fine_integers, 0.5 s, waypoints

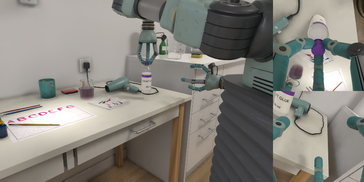R 576 130 120, 63 77 0, 77 -63 0, 103, tips 0 -60 147, 51 30 147, -51 30 147. L 595 341 195, 0 -1 -100, -60 -80 0, 17, tips 0 15 146, 14 -9 146, -16 -9 146. Camera -363 404 309, 96 -1 -27, -1 -100 1
57599,12981,11954,-16944,-8059,-16930,10302,0,-5974,14664,5144,2980,14663,-5129,2984,14691,59485,34054,19471,29770,-9869,6,1704,0,1534,14569,1362,-860,14586,-1578,-889,14599

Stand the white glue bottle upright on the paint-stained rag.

57343,12731,12207,-16912,-8051,-16945,10360,0,-5992,14662,5174,3002,14661,-5157,3011,14688,55584,48105,19471,29866,-9582,-30,264,0,47,13776,-638,241,13286,470,280,13388
